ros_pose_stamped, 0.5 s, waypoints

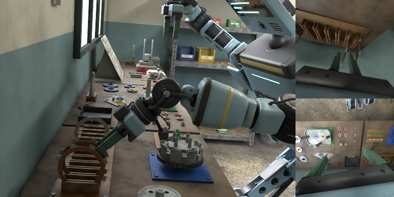R 458 -295 362, 0 0 -100, 0 100 0, 110. L 816 285 113, 69 -16 -71, 22 98 0, 24. Base. Camera 946 1064 434, -28 -93 -24, -96 27 8
right_pose: {position: {x: 0.4579, y: -0.2951, z: 0.3620}, orientation: {x: 0.000, y: 1.000, z: 0.000, w: 0.000}}
right_gripper: {position: 0.1100}
left_pose: {position: {x: 0.8158, y: 0.2848, z: 0.1126}, orientation: {x: 0.103, y: 0.918, z: -0.043, w: 0.380}}
left_gripper: {position: 0.0243}
base: {forward: 0.0000, left: 0.0000, turn_left: 0.000}

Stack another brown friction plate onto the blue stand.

right_pose: {position: {x: 0.4579, y: -0.2952, z: 0.3620}, orientation: {x: 0.000, y: 1.000, z: 0.000, w: 0.000}}
left_pose: {position: {x: 0.8155, y: 0.2845, z: 0.1129}, orientation: {x: 0.101, y: 0.918, z: -0.040, w: 0.381}}
left_gripper: {position: 0.0003}
